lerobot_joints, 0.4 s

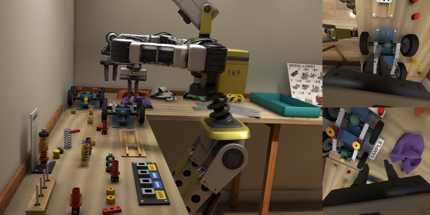R joints 112 74 -111 88 -84 90 -124, 430 -459 151, 0 0 -100, -68 -73 0, 44. L joints 91 -8 -89 93 -89 91 5, 306 -125 123, 0 1 -100, 100 -10 0, 13. Torso joints 371. Base. Camera 291 1311 384, -8 -98 -21, -100 6 7
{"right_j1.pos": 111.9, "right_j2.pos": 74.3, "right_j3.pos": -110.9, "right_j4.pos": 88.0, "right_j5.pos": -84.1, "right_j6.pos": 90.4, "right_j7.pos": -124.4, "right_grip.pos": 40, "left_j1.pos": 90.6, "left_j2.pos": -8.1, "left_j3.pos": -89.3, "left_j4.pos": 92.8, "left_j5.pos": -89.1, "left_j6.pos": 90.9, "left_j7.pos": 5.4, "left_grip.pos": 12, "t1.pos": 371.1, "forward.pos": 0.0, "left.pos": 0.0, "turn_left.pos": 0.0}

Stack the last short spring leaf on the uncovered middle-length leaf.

{"right_j1.pos": 111.9, "right_j2.pos": 74.3, "right_j3.pos": -110.9, "right_j4.pos": 88.0, "right_j5.pos": -84.0, "right_j6.pos": 90.3, "right_j7.pos": -124.4, "right_grip.pos": 40, "left_j1.pos": 89.5, "left_j2.pos": -16.2, "left_j3.pos": -90.9, "left_j4.pos": 82.4, "left_j5.pos": -90.4, "left_j6.pos": 89.3, "left_j7.pos": 13.5, "left_grip.pos": 0, "t1.pos": 371.1, "forward.pos": 0.0, "left.pos": 0.0, "turn_left.pos": 0.0}
